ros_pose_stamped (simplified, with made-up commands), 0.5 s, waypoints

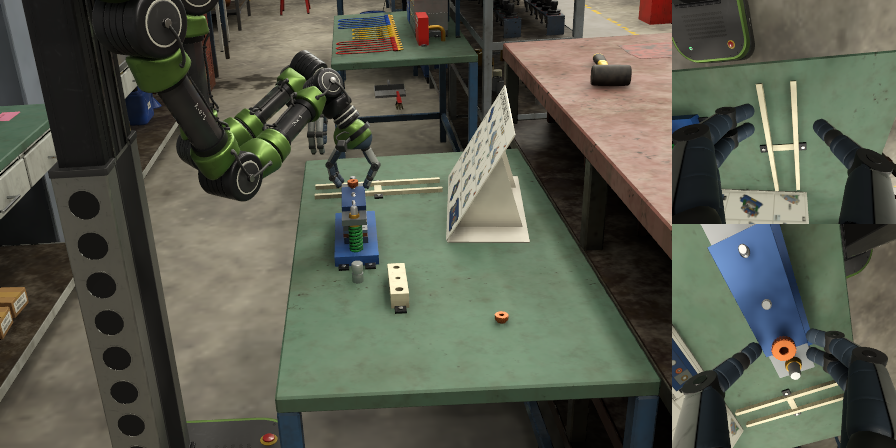R 424 176 138, -5 1 -100, -96 26 6, 49, tips 0 -34 145, 12 32 146, -12 32 146. L 340 462 140, 0 0 -100, 18 98 0, 65, tips 0 42 145, 12 -40 146, -12 -40 146. Base. Camera 440 -1569 822, -3 91 -41, 100 1 -6
right_pose: {position: {x: 0.4241, y: 0.1755, z: 0.1380}, orientation: {x: 0.608, y: -0.793, z: -0.022, w: 0.017}}
right_gripper: {position: 0.0490}
right_thumb: {thumb_x: 0.0000, thumb_y: -0.0338, thumb_z: 0.1454}
right_index: {index_x: 0.0115, index_y: 0.0323, index_z: 0.1461}
right_middle: {middle_x: -0.0115, middle_y: 0.0323, middle_z: 0.1462}
left_pose: {position: {x: 0.3397, y: 0.4620, z: 0.1403}, orientation: {x: -0.088, y: -0.996, z: 0.002, w: 0.000}}
left_gripper: {position: 0.0649}
left_thumb: {thumb_x: 0.0000, thumb_y: 0.0416, thumb_z: 0.1455}
left_index: {index_x: 0.0115, index_y: -0.0403, index_z: 0.1463}
left_middle: {middle_x: -0.0115, middle_y: -0.0404, middle_z: 0.1463}
base: {forward: 0.0000, left: 0.0000, turn_left: 0.000}

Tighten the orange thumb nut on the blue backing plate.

right_pose: {position: {x: 0.3873, y: 0.1665, z: 0.1428}, orientation: {x: 0.608, y: -0.794, z: -0.001, w: 0.000}}
right_thumb: {thumb_x: 0.0000, thumb_y: -0.0346, thumb_z: 0.1451}
right_index: {index_x: 0.0115, index_y: 0.0324, index_z: 0.1461}
right_middle: {middle_x: -0.0115, middle_y: 0.0322, middle_z: 0.1461}
left_pose: {position: {x: 0.3397, y: 0.4621, z: 0.1402}, orientation: {x: -0.088, y: -0.996, z: 0.003, w: 0.001}}
left_gripper: {position: 0.0653}
left_thumb: {thumb_x: 0.0000, thumb_y: 0.0420, thumb_z: 0.1455}
left_index: {index_x: 0.0115, index_y: -0.0406, index_z: 0.1464}
left_middle: {middle_x: -0.0115, middle_y: -0.0407, middle_z: 0.1463}
